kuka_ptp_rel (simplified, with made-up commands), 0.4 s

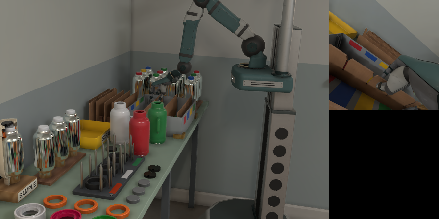R joints 9 44 130 -39 7, 539 -60 109, 16 5 -99, 96 -26 14, 7, tips 15 32 124, 16 63 125, 7 45 66. Torso joints 718. Base. Camera 312 2149 689, 8 -96 -27, -100 -9 4

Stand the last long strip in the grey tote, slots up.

PTP_REL {A1 -0.02, A2 -0.24, A3 0.10, A4 0.14, A5 0.01}
GRIP(8.7)
SET_index({index_x -0.2, index_y -0.9, index_z -0.1})
SET_middle({middle_x -0.4, middle_y -0.1, middle_z 5.1})
